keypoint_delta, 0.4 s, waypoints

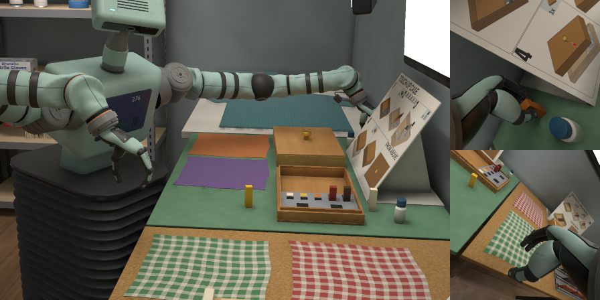R -186 410 1081, 0 100 0, 94 0 -33, 44, tips 13 11 104, 20 67 105, 5 68 105. L 482 506 1767, 0 100 0, -84 0 55, 12, tips 13 -26 105, 20 -51 105, 5 -51 105. Base. Camera 553, 0 30 95, 100 -1 0

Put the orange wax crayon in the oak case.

R500500500495500502504500499t500500500i500500500m500500500 L491428503516500494495499505t501490497i499506498m500505498
